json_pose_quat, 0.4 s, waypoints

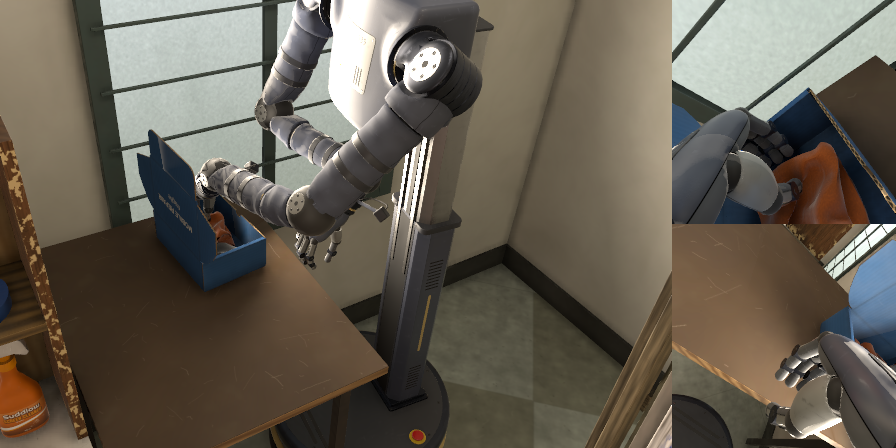R 178 27 59, 2 -4 -100, 99 12 2, 26, tips 15 26 124, 21 67 125, 4 68 125, -12 67 122, -28 70 109. L 389 -217 67, 4 -4 -100, -21 98 -5, 26, tips 15 -26 124, 21 -67 125, 4 -67 125, -12 -68 122, -28 -70 109. Base. Camera 711 1093 1086, -37 -70 -61, -90 42 7
{"right": {"position": [0.178, 0.027, 0.059], "rotation": [0.020, 0.664, 0.747, -0.006], "gripper": 0.026, "thumb": [0.015, 0.026, 0.124], "index": [0.021, 0.067, 0.125], "middle": [0.004, 0.068, 0.125], "ring": [-0.012, 0.067, 0.122], "little": [-0.028, 0.070, 0.109]}, "left": {"position": [0.389, -0.217, 0.067], "rotation": [0.019, -0.107, 0.994, -0.022], "gripper": 0.026, "thumb": [0.015, -0.026, 0.124], "index": [0.021, -0.067, 0.125], "middle": [0.004, -0.067, 0.125], "ring": [-0.012, -0.068, 0.122], "little": [-0.028, -0.070, 0.109]}, "base": [0.000, 0.000, 0.000]}

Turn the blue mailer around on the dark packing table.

{"right": {"thumb": [0.015, 0.025, 0.124], "index": [0.021, 0.067, 0.126], "middle": [0.004, 0.067, 0.125], "ring": [-0.013, 0.067, 0.122]}, "left": {"position": [0.389, -0.214, 0.116], "rotation": [0.021, -0.108, 0.994, -0.018], "gripper": 0.027, "index": [0.021, -0.068, 0.125], "middle": [0.004, -0.068, 0.125]}}
